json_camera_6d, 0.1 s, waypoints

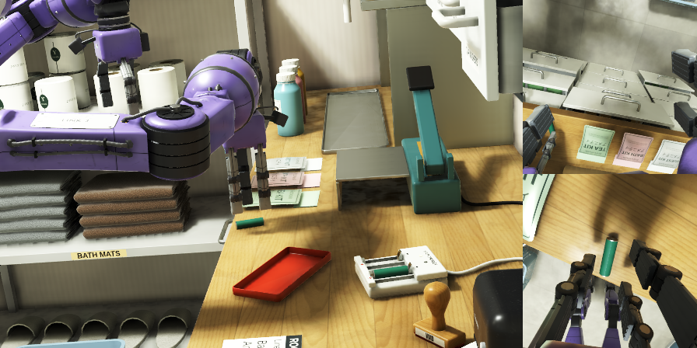R -25 45 1616, 10 96 28, 17 26 -95, 36. L -271 -130 1723, 10 95 28, -34 -23 91, 128. Camera 554, -10 -95 -28
{"right": {"position": [-0.025, 0.045, 1.616], "rotation": [0.980, -0.144, 0.140, 0.173, 0.257, -0.951], "gripper": 0.036}, "left": {"position": [-0.271, -0.130, 1.723], "rotation": [-0.936, 0.190, -0.297, -0.337, -0.231, 0.913], "gripper": 0.128}}

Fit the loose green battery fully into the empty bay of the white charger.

{"right": {"position": [-0.025, 0.046, 1.618], "rotation": [0.980, -0.145, 0.139, 0.174, 0.263, -0.949], "gripper": 0.036}, "left": {"position": [-0.271, -0.130, 1.722], "rotation": [-0.936, 0.190, -0.298, -0.337, -0.231, 0.913], "gripper": 0.128}}
